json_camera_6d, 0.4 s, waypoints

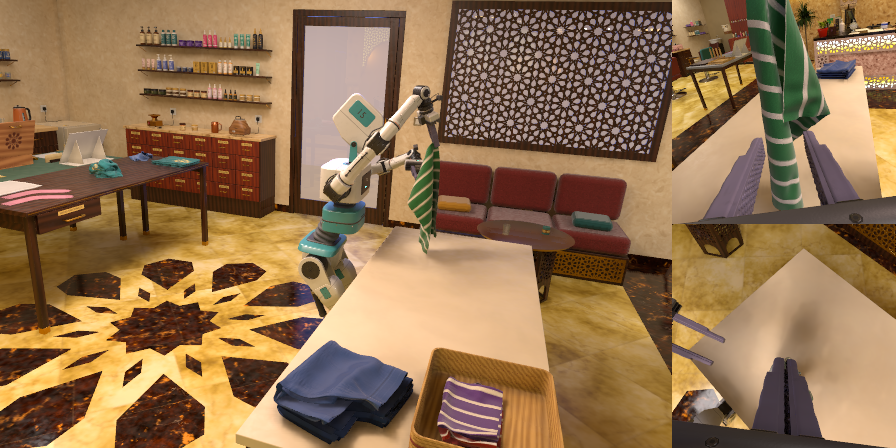R 468 -374 2270, 35 80 49, 31 39 -86, 2. L 442 -238 2503, 3 56 -83, -100 -3 -6, 46. Base. Camera 857, 5 -95 -30
{"right": {"position": [0.468, -0.374, 2.270], "rotation": [0.884, -0.455, 0.111, 0.311, 0.394, -0.865], "gripper": 0.002}, "left": {"position": [0.442, -0.238, 2.503], "rotation": [0.060, -0.829, -0.555, -0.998, -0.035, -0.056], "gripper": 0.046}, "base": [0.000, 0.000, 0.000]}

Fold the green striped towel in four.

{"right": {"position": [0.463, -0.390, 2.266], "rotation": [0.865, -0.492, 0.101, 0.338, 0.421, -0.842], "gripper": 0.000}, "left": {"position": [0.442, -0.238, 2.503], "rotation": [0.060, -0.829, -0.555, -0.998, -0.035, -0.056], "gripper": 0.046}, "base": [0.000, 0.000, 0.000]}
